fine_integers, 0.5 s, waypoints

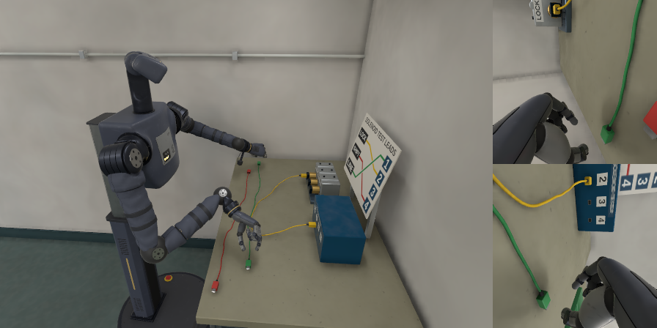R 473 -159 70, 13 -72 -68, 98 18 0, 20, tips 15 22 124, 15 71 125, 7 44 74, -10 40 66, -22 39 59. L 418 625 68, 2 78 -63, -100 3 0, 20, tips 15 -22 124, 15 -72 125, 7 -43 74, -10 -41 66, -22 -39 59. Base. Camera 592 -986 856, -14 88 -46, 99 16 0
47277,-15878,6977,15544,18649,-6712,2028,1533,2237,12424,1504,7147,12533,665,4383,7356,-980,4024,6566,-2157,3928,5942,41751,62533,6810,-16582,17145,7944,2006,1507,-2232,12416,1531,-7158,12522,661,-4317,7389,-984,-4062,6566,-2169,-3929,5938,0,0,0

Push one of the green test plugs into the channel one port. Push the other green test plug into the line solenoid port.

46823,-17413,2672,16667,18001,-7173,2025,1518,2246,12424,1499,7184,12568,661,4421,7296,-982,4026,6527,-2079,3872,5966,41006,63818,2547,-17488,16435,8412,1987,1533,-2198,12436,1514,-7190,12505,657,-4325,7352,-987,-4065,6521,-2091,-3881,5955,5,1,-2
